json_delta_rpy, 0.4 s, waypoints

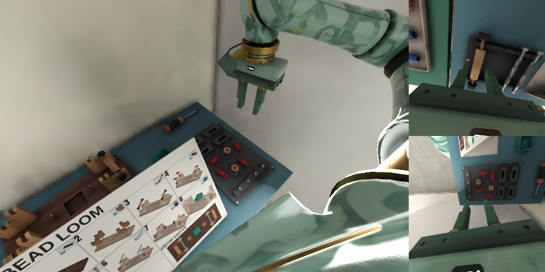R 342 -308 314, -7 0 -100, 93 36 -7, 32. L 171 418 56, 0 0 -100, 20 -98 0, 38. Base. Head -31 50. Camera 105 -39 610, 55 -32 -77, -51 -86 0

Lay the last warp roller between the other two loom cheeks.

{"right": {"position": {"x": 0.3, "y": 0.1, "z": -0.1}}, "left": {"position": {"x": 0.8, "y": -0.4, "z": -27.8}, "rotation": {"roll": 0.0, "pitch": 0.0, "yaw": 0.5}}, "base": {"forward": 0.0, "left": 0.1, "turn_left": 0.0}, "head": {"pan": -0.1, "tilt": -0.1}}
